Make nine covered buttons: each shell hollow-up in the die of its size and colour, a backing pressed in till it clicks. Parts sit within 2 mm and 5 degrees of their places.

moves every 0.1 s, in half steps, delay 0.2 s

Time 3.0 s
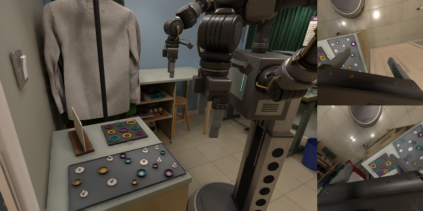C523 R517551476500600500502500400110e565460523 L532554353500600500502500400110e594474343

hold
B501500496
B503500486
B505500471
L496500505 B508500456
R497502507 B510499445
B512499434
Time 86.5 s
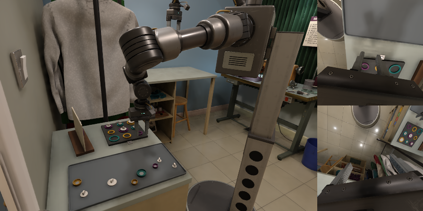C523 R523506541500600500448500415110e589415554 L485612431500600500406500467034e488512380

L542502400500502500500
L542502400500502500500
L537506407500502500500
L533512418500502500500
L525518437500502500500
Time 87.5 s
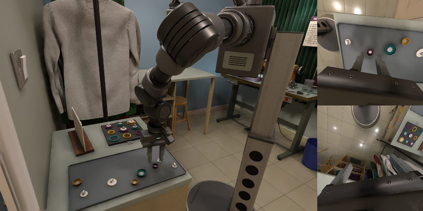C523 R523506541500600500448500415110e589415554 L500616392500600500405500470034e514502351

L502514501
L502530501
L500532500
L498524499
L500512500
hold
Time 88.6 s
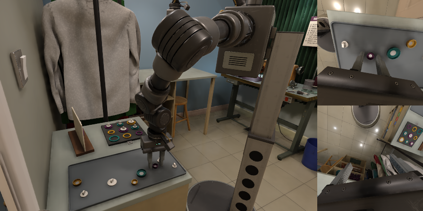C523 R523506541500600500448500415110e589415554 L500622392500600500404500470034e512505353

hold
L500500500
L500496500500500500495
L500482500
L499464504
L493454517
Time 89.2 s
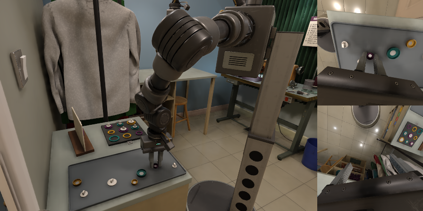C523 R523506541500600500448500415110e589415554 L500622392500600500404500471021e512504353

L488454536
L481464559
L473476580
L465488594e431528561
L461494603e420526576
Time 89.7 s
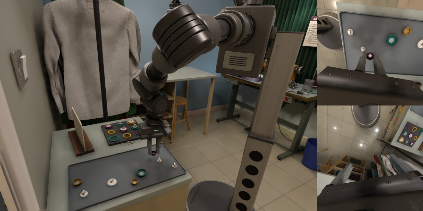C523 R523505541500600500448500415110e589415554 L497611403500600500404500471021e509504355

L460496605e420524587
L462500606
L462500606
L462502606
L466506596
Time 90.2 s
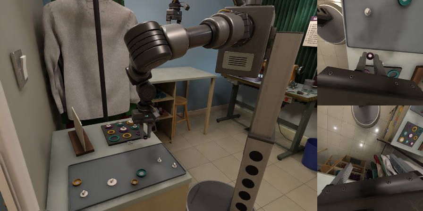C523 R522506541500600500448500415110e589415554 L488610427500600500404500471021e493509372

L469510589
L475516568
L483520549
L492514525
hold
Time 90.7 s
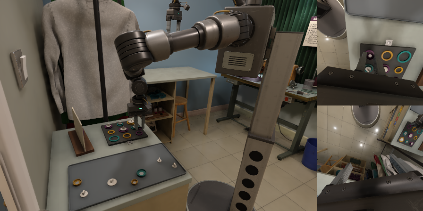C523 R522506541500600500448500415110e589415554 L479614450500600500404500470021e481516396

hold
hold
hold
hold
L499516502
L500530500e499512513
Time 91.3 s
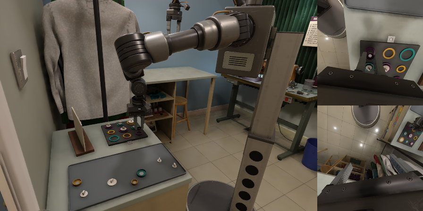C523 R523506541500600500448500415110e589415554 L479614451500600500404500470021e480516397

L500532500
L500522500500500500510
L500512500500500500508
L500504500
hold
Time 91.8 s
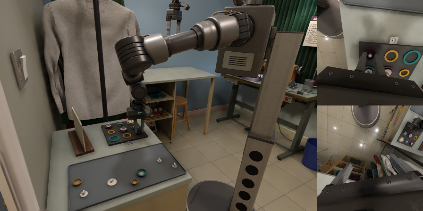C523 R522506541500600500448500415110e589415554 L479620451500600500404500470021e480519399

L500498500
L500484500
L501470498500500500489
L508464486500504500500
L516468470500508500500
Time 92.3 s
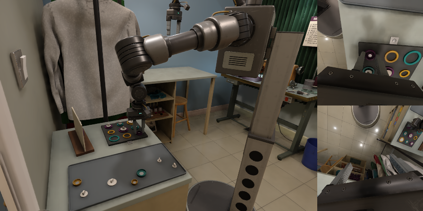C523 R523506541500600500448500415110e589415554 L479619451500600500404500471029e480518399

L526476450500510500500
L533484433500512500500
L541490419500514500500
L546496413500514500500
L547498409500514500500
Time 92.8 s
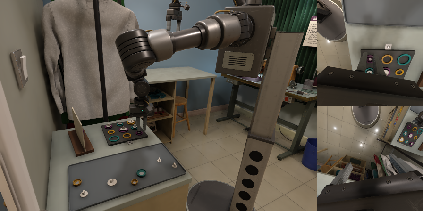C523 R523506541500600500448500415110e589415554 L483612442500600500403500477018e484514388

L546500411500514500500
L547500409500514500500
L546502413500514500500
L544506416500514500500
L538512427500514500500
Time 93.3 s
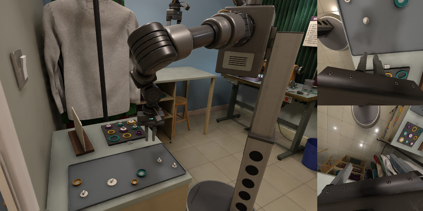C523 R523506541500600500448500415110e589415554 L495612419499600500401499490018e497509367

L529518443500512500500
L521520459498508499500
L511514478
L503506493500502500500
L500500500
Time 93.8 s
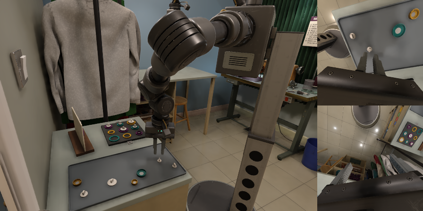C523 R523506541500600500448500415110e589415554 L504616401500600500400500501018e510505355

hold
hold
hold
L500516500
L500530500
L502532501
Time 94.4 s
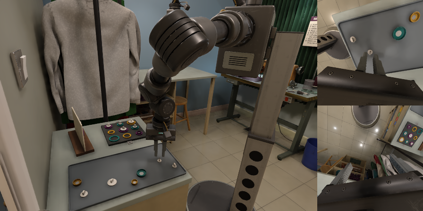C523 R523506541500600500448500415110e589415554 L504616401499600500400499501018e510505355

L502522501
L500512500
hold
hold
L500500500500500500482
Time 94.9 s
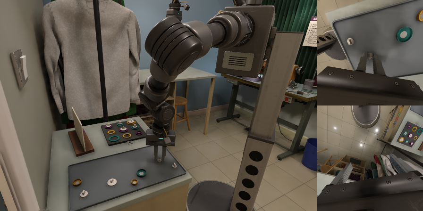C523 R522506541500600500448500415110e589415554 L504622401500600500400500501018e508508357

L500500500
hold
hold
L500496500
L502480501
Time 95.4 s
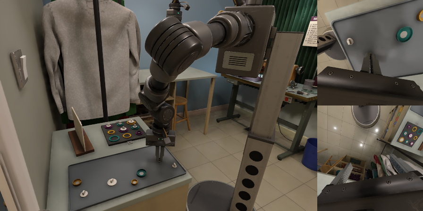C523 R522506541500600500448500415110e589415554 L504622401500600500400500502004e508508357

L500464504
L493454517
L486456529
L474464550
L465476566e450512545
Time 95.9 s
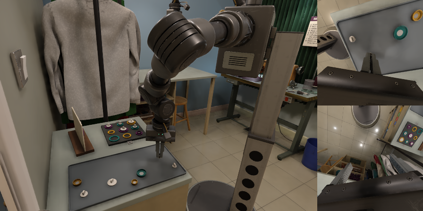C523 R523506541500600500448500415110e589415554 L504616402499600500400499501004e509505355

L459486581
L454494587
L456498590
L456500590
L455500592
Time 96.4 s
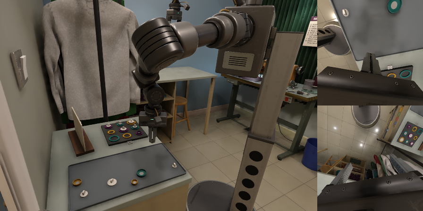C523 R522506541500600500448500415110e589415554 L495610419500600500400500502004e497508367

L456500590e449512585
L458504584e457510582
L461510575e464506574
L470514559e475508557
L479514541e486512542
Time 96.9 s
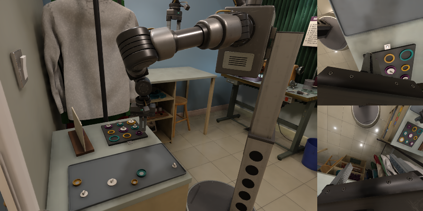C523 R523506541500600500448500415110e589415554 L483611444500600500400500501004e482513392

L489510522
hold
hold
hold
L503516499
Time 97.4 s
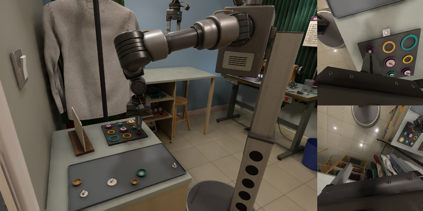C523 R523506541500600500448500415110e589415554 L479613451500600500400500501004e480515398

L502530501
L500530500
L500522500
L501518498
L500518500
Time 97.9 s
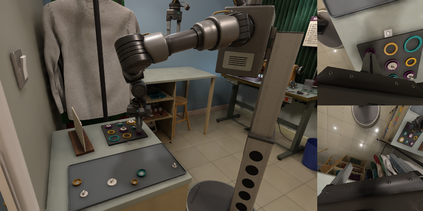C523 R522506541500600500448500415110e589415554 L479618451500600500400500501004e480518399

L500522500
L500526500
L500528500
L500530500
L501530498
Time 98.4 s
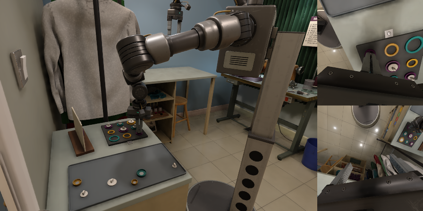C523 R524505541500600500448500415110e589415554 L479619451499600500400499501004e480519399

hold
hold
hold
L501516498
L501504498501500498510
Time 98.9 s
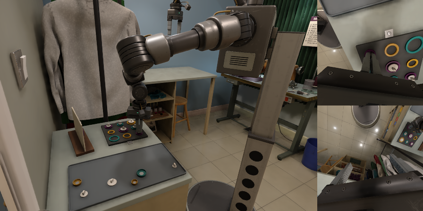C523 R524505541500600500448500415110e589415554 L479619451499600500400499501004e480519399

L500500500
hold
hold
L503498499
L502486501
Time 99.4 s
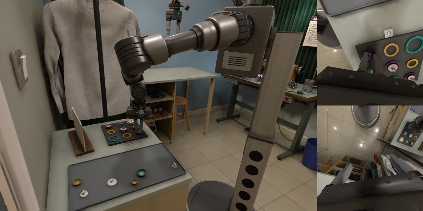C523 R522506541500600500448500415110e589415554 L479619451500600500400500501014e480519399

L501472498500500500535
L502468484
L503474465
L508482441
L511486423500502500500
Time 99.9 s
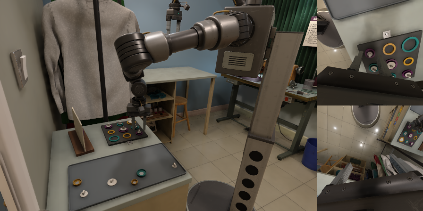C523 R522506541500600500448500415110e589415554 L479614449500600500400500501048e481516396

L513492408
L513496397e547474415
L514500396
L514500396500502500500
L515500398
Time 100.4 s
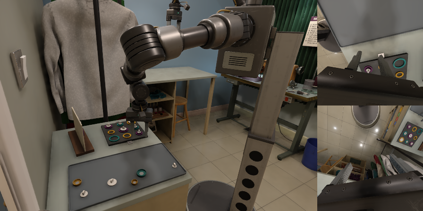C523 R522506541500600500448500415110e589415554 L482612424500600500400500502049e492509373

L514500396
L514500396500502500500
L514502396
L512506406
L511512414
